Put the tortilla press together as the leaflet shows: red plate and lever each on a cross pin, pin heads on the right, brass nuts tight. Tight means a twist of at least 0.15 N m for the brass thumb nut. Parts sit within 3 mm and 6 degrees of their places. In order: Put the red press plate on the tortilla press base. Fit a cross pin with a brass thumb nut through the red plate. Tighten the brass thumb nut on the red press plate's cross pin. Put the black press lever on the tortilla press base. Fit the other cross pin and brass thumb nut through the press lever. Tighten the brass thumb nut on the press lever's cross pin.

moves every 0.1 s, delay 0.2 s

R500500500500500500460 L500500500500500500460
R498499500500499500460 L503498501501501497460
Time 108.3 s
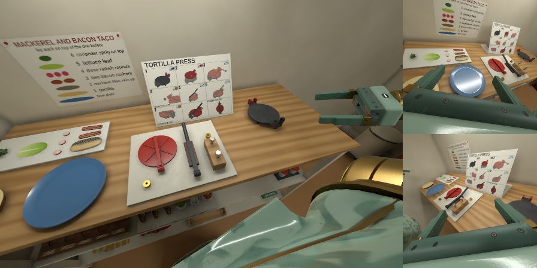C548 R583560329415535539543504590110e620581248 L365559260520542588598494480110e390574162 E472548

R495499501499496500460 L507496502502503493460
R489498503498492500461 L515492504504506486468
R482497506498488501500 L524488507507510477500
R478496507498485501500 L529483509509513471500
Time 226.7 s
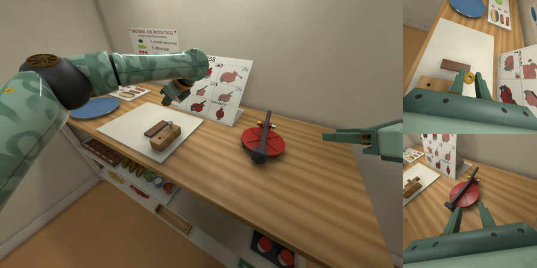C539 R581557318475560576595500531038e638542218 L466563376446573542551489585024e438522311 E511540

R444500533501493500500 L470468491501501488500
R445500532501493500500 L472470492501501488500
R445500531501493500500 L474472492500501490500
R444501528501493500500 L480478493500500492500
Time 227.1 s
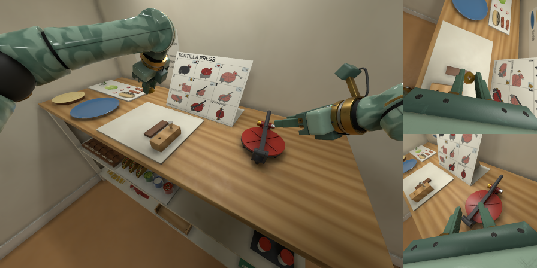C539 R557558334467560573591500541038e630545246 L453549372461581544549478584024e418516306 E511540

R443503525501493500500 L486483495501500494500
R441505521501493501500 L491490498
R439505519501493501500 L496495499500500499500
R439506517501494500500 L499498499
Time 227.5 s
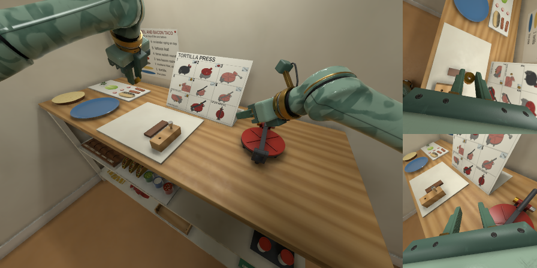C539 R532559346460560569586500550038e615546268 L445540370471584545547472584024e408514301 E511540

R439506517501494500500
R439506517501493501500
R440506517501493501500
R440506516501493500500
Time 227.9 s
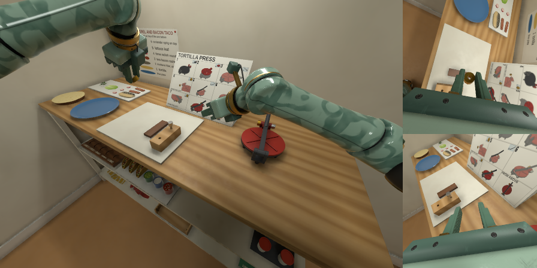C539 R504562354453559565581500559038e594547282 L444539370471585545547472584024e407514300 E511540

R441507516501493500500
R450513515501495501500
R462519513501496501500
R479520510
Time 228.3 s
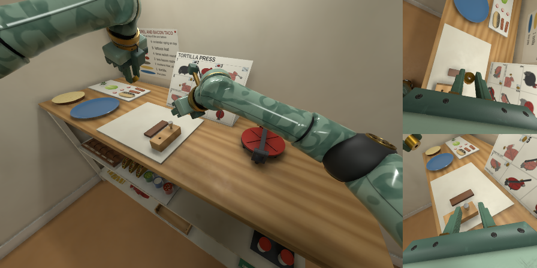C539 R478565361446559560574500567038e570548289 L444540370471585545547472584024e407514300 E511540

R493518506
R500511503
hold
hold
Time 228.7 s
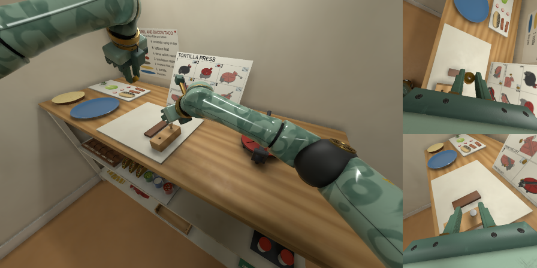C539 R470574364444559559573500569038e558551290 L444540370471585545547472584024e407514300 E511540

hold
hold
R500506501501500500500
R498512503
R497515504
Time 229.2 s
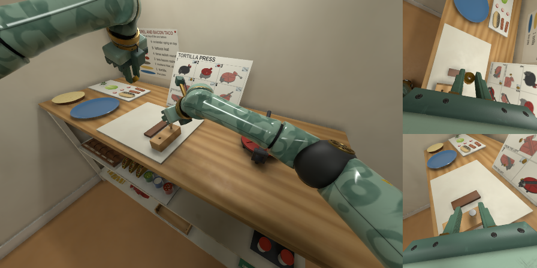C539 R470574365444558559573500569038e558552289 L444540370471585545547472584024e407514300 E511540

R497515503
R499512502
R499507501
hold
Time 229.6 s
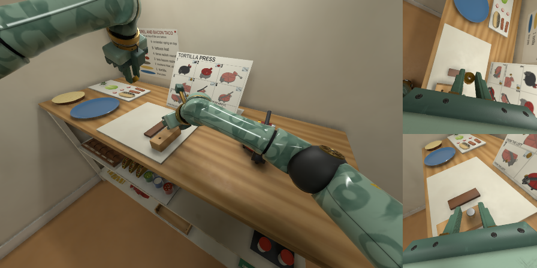C539 R469581366444558559572499569038e556555289 L444540370471585545547472584024e407514300 E511540

hold
R500499499500500500462
hold
hold
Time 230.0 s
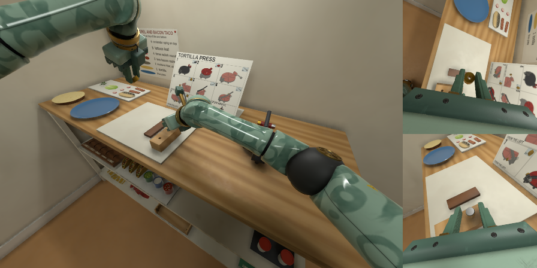C539 R469582367444558560573499569038e556556289 L444540370471585545547472584024e407514300 E511540

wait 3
R500495499
R500489499
R500480499
R500471499500499500500
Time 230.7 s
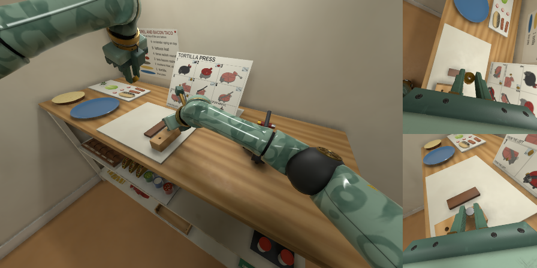C539 R469582367444558559573499569019e556556289 L444540370471585545547472584024e407514300 E511540

R500463499
R501458499500500500500 L501499499500500499500
R509461499497505500500 L507501500500501497500
R519469499494512500500 L514502501501502494500
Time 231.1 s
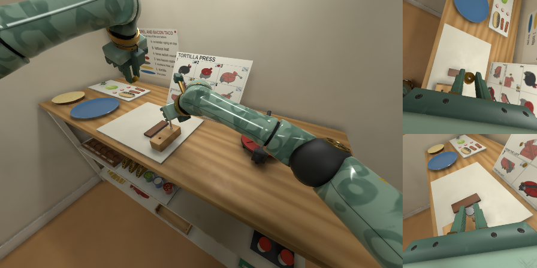C539 R469570367444558559572499569019e556550290 L444540370471585545547472584024e407514300 E511540

R532482499490520499500 L524504503502504491500
R542492498487526499500 L531506504502505488500
R547497497485529500500 L534506504502505487500
R548498496484530499500 L534506504502505486500
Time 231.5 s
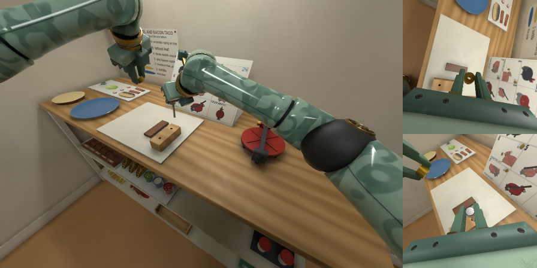C539 R477557366454563562583505556019e558540290 L450541371480586546547467582024e408515301 E511540

R548498495484530499500e505477498 L535506503503506486500
R548498495484530499500e503477497 L535506504503506486500
R548498494484530499500 L536505504503506486500
R548498493484530499500 L535505504502506486500
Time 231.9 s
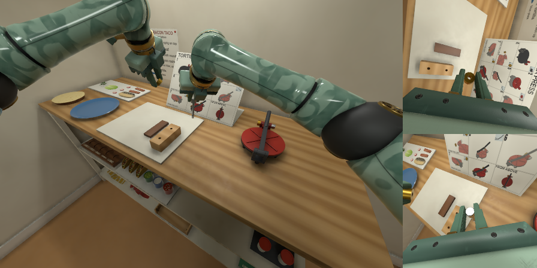C539 R497556365482578561598513513019e563532290 L465544373501587549545456577024e410520304 E511540

R547499492484529500500 L534506502502506486500
R546500489485529502500 L535507500503505486500
R545503484487529506500 L535509495504505487500
R543506480490528510500 L534512489504505488500
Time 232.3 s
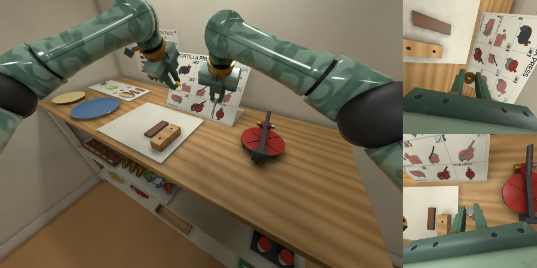C539 R518556362505590543594510467019e564525288 L481547375523583551542445572024e413526307 E511540

R541511474493526515500 L534515483504505489500
R539515469495525518500e565505483 L533517478505506491500
R539518466497525521500e570512476 L533519474505506492500
R537518466498525523500e568518469 L533520472505505492500
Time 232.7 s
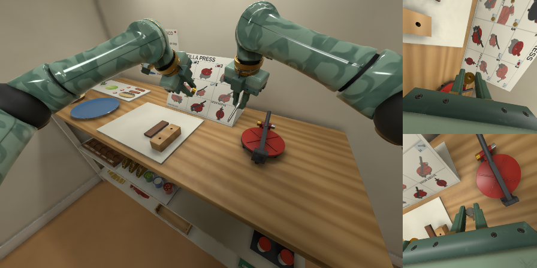C539 R536558354505596528571516431019e579524286 L496553371541575553536434566024e413534308 E511540

R537518466498525523500e564522462 L533520472505505491500
R537518465498525523500 L532520472506505492500
R537518466499525523500 L532521472506505492500
R537517467499524523500 L533520472505505492500
